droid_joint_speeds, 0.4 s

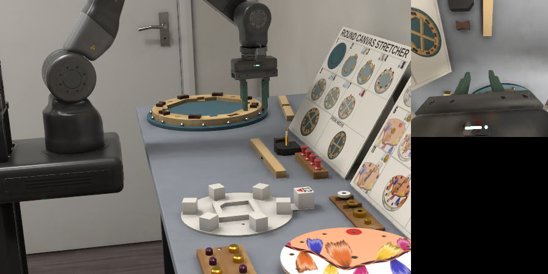R joints -11 36 93 1 50 -84, 523 24 82, 0 1 -100, -100 -7 0, 42. Torso joints 487. Base. Camera 161 -1666 488, 13 95 -27, 99 -15 -5

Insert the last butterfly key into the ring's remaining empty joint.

[0.43, 0.15, -0.27, -0.02, 0.13, -0.25, 0.62, 0.000, 0.000, 0.000, 0.000]
